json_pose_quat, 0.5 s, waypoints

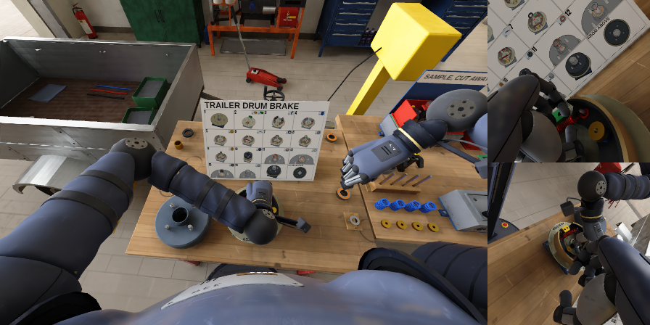R 291 -311 1091, 0 0 -100, -18 98 0, 13, tips 18 27 106, 17 66 107, 6 43 74, -10 41 66, -21 39 59. L 349 -100 925, 18 0 -98, -95 27 -17, 7, tips 19 -30 106, 18 -60 108, 7 -45 63, -10 -43 56, -22 -42 51. Base. Head -7 56. Camera 121 -9 1500, 55 -7 -83, -13 -99 0
{"right": {"position": [0.291, -0.311, 1.091], "rotation": [0.001, -0.089, 0.996, 0.000], "gripper": 0.013, "thumb": [0.018, 0.027, 0.106], "index": [0.017, 0.066, 0.107], "middle": [0.006, 0.043, 0.074], "ring": [-0.010, 0.041, 0.066], "little": [-0.021, 0.039, 0.059]}, "left": {"position": [0.349, -0.100, 0.925], "rotation": [0.072, -0.604, 0.792, -0.054], "gripper": 0.007, "thumb": [0.019, -0.030, 0.106], "index": [0.018, -0.060, 0.108], "middle": [0.007, -0.045, 0.063], "ring": [-0.010, -0.043, 0.056], "little": [-0.022, -0.042, 0.051]}, "base": [0.000, 0.000, 0.000], "head": [-0.126, 0.978]}

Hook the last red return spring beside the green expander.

{"right": {"position": [0.291, -0.311, 1.092], "rotation": [0.001, -0.089, 0.996, -0.001], "thumb": [0.017, 0.027, 0.106], "index": [0.017, 0.067, 0.108]}, "left": {"position": [0.349, -0.100, 0.960], "rotation": [0.072, -0.604, 0.792, -0.056], "thumb": [0.018, -0.029, 0.106], "index": [0.017, -0.063, 0.108], "middle": [0.007, -0.044, 0.064], "ring": [-0.010, -0.042, 0.057]}, "head": [-0.125, 0.978]}
